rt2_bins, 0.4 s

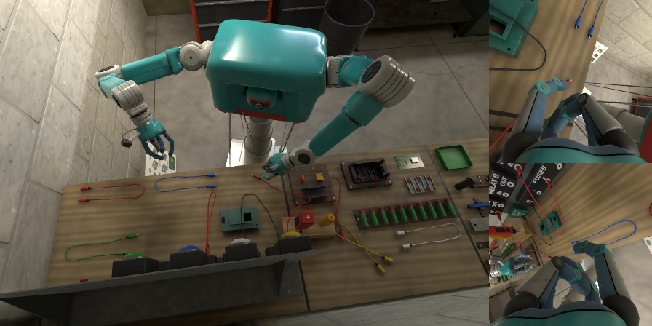R 431 -283 1109, 43 44 -79, -73 -35 -59, 0, tips 0 22 80, 15 0 123, 0 -8 98, -15 0 123. L 372 52 977, 5 -60 -80, -8 -80 59, 0, tips 0 -22 80, 15 0 123, 0 8 98, -15 0 123. Base. Camera 755 34 1860, -41 -6 -91, -17 98 1

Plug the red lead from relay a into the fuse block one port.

0 128 128 128 128 128 128 255 128 128 128 128 128 128 128 128 128 128 128 128 122 131 84 127 143 90 255 128 128 128 128 128 128 128 128 128 128 128 128 128 128 128
